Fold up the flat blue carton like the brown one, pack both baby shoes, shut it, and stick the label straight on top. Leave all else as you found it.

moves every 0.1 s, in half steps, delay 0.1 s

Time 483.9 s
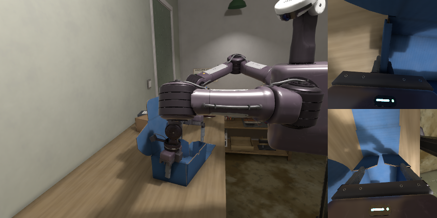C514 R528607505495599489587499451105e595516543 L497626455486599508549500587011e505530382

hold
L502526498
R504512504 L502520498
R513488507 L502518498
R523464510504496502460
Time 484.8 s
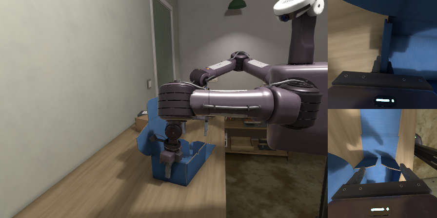C514 R534601511494600496596505474087e603511545 L497626455486599508549500587010e505530381

R526512554519444504460
R529528567519444504460
R532540575519444504460
R533544579519444506464
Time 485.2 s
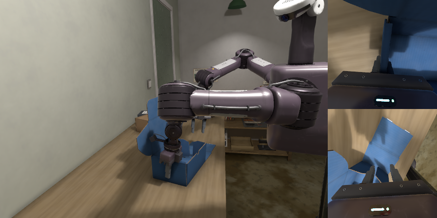C514 R540603522490599506599509513036e610510548 L497626455486599508549499587010e505530381

R530546577517442506500e564552531
R530546577519442504500e570574533
R533546579519444504500e577566524
R532544577519444506500e582556513
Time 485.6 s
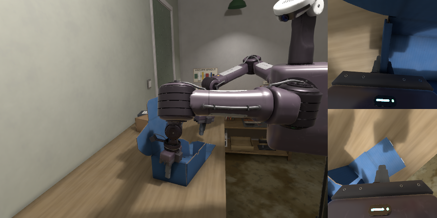C514 R548615542481597514580507559000e629524555 L497626455486599508549500587010e505530381

R532544575519442506500e583548505
R529546569519446506500e570542501
R514548541512466503500e534528498
R503546508
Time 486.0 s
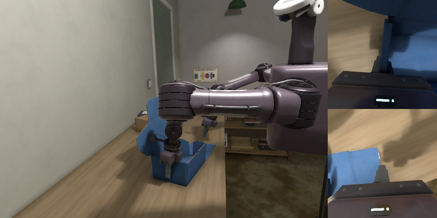C514 R554624556472594517553501585000e642532555 L497626455486599508549500587010e505530381

R493534491
R491520487
R492510485
R492502483
